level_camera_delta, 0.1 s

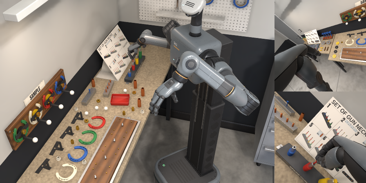R -74 1314 2061, 0 100 1, -99 -1 15, 0, tips 16 48 122, 24 54 125, 6 49 123, -14 42 56. L 87 888 1013, 0 100 0, 89 0 45, 96, tips 17 13 122, 29 -106 123, 6 -107 125, -18 -107 121. Base. Camera 2318, -2 63 78, 100 3 0

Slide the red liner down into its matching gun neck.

R501526500499500499500t508537475i498477488m500482488r500500500 L497499503500500500500 B500500500
